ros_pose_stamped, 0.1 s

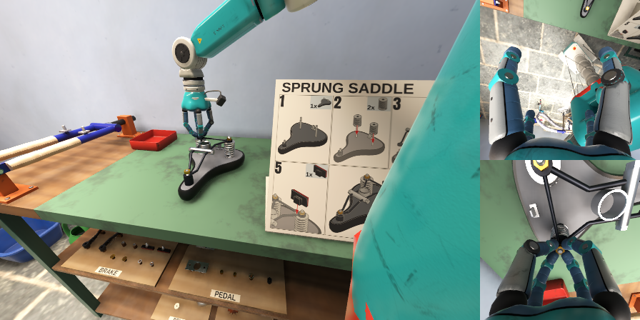R 564 -356 105, 0 1 -100, 48 88 1, 11, tips 0 -12 123, 12 0 124, 0 12 123, -12 0 123. L 420 -9 525, 0 0 -100, 0 -100 0, 126, tips 0 73 123, 73 0 123, 0 -73 123, -73 0 123. Base. Head -49 29. Camera 137 -68 277, 58 -66 -48, -75 -66 0
right_pose: {position: {x: 0.5637, y: -0.3564, z: 0.1046}, orientation: {x: -0.245, y: -0.969, z: -0.004, w: 0.000}}
right_gripper: {position: 0.0109}
right_thumb: {thumb_x: 0.0000, thumb_y: -0.0121, thumb_z: 0.1232}
right_index: {index_x: 0.0124, index_y: 0.0000, index_z: 0.1236}
right_middle: {middle_x: 0.0000, middle_y: 0.0122, middle_z: 0.1232}
right_ring: {ring_x: -0.0119, ring_y: 0.0000, ring_z: 0.1232}
left_pose: {position: {x: 0.4198, y: -0.0088, z: 0.5250}, orientation: {x: -1.000, y: 0.000, z: 0.001, w: 0.000}}
left_gripper: {position: 0.1261}
left_thumb: {thumb_x: 0.0000, thumb_y: 0.0727, thumb_z: 0.1231}
left_index: {index_x: 0.0728, index_y: 0.0000, index_z: 0.1231}
left_middle: {middle_x: 0.0000, middle_y: -0.0728, middle_z: 0.1231}
left_ring: {ring_x: -0.0728, ring_y: 0.0000, ring_z: 0.1231}
base: {forward: 0.0000, left: 0.0000, turn_left: 0.000}
head: {pan: -0.850, tilt: 0.498}

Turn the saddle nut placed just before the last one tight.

right_pose: {position: {x: 0.5637, y: -0.3560, z: 0.1066}, orientation: {x: -0.109, y: -0.994, z: -0.004, w: 0.001}}
right_gripper: {position: 0.0148}
right_thumb: {thumb_x: 0.0000, thumb_y: -0.0147, thumb_z: 0.1233}
right_index: {index_x: 0.0160, index_y: 0.0000, index_z: 0.1236}
right_middle: {middle_x: 0.0000, middle_y: 0.0147, middle_z: 0.1232}
right_ring: {ring_x: -0.0144, ring_y: 0.0000, ring_z: 0.1232}
left_pose: {position: {x: 0.4196, y: -0.0089, z: 0.5251}, orientation: {x: -1.000, y: 0.000, z: 0.000, w: 0.000}}
base: {forward: 0.0001, left: 0.0000, turn_left: 0.000}
